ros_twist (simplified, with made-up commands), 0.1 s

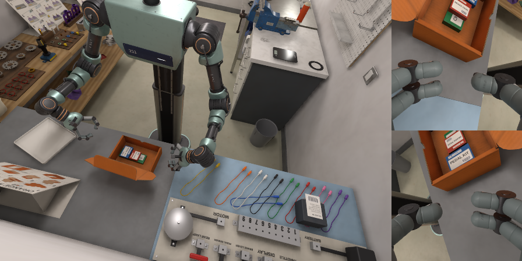R 401 -208 1018, -13 67 -73, 88 -26 -39, 28, tips 0 -23 130, 12 22 130, -12 22 130. L 401 210 1017, -13 -67 -73, -88 -26 39, 28, tips 0 23 129, 12 -22 131, -12 -22 131. Base. Camera 810 367 1914, -56 -8 -83, -29 95 10

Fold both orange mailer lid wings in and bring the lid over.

right_twist: {linear: {x: 0.268, y: -0.005, z: -0.011}, angular: {x: 0.00, y: 0.00, z: 0.00}}
right_gripper: {position: 0.028}
right_thumb: {thumb_x: 0.000, thumb_y: 0.000, thumb_z: 0.000}
right_index: {index_x: 0.000, index_y: 0.000, index_z: 0.000}
right_middle: {middle_x: 0.000, middle_y: 0.000, middle_z: 0.000}
left_twist: {linear: {x: 0.241, y: 0.007, z: 0.017}, angular: {x: 0.24, y: 0.03, z: 0.35}}
left_gripper: {position: 0.028}
left_thumb: {thumb_x: 0.000, thumb_y: 0.000, thumb_z: 0.000}
left_index: {index_x: 0.000, index_y: 0.000, index_z: 0.000}
left_middle: {middle_x: 0.000, middle_y: 0.000, middle_z: 0.000}
cmd_vel: {linear: {x: 0.000, y: 0.000}, angular: {z: 0.00}}
